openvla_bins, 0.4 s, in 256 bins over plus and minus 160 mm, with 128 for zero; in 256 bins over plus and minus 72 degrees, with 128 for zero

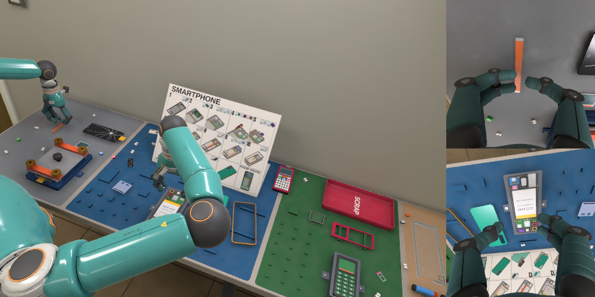R -152 124 995, -11 74 66, -91 -34 24, 56, tips 0 -37 145, 12 36 147, -12 36 147. L -666 -108 1353, -10 75 65, 92 31 -22, 13, tips 0 15 130, 12 -14 131, -12 -14 130. Base. Camera 881, 9 -76 -65

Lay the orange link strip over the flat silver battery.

128 128 128 128 128 128 113 128 128 128 128 128 128 128 128 128 125 138 143 129 130 127 25 128 128 128 128 128 128 128 128 128 128 128 128
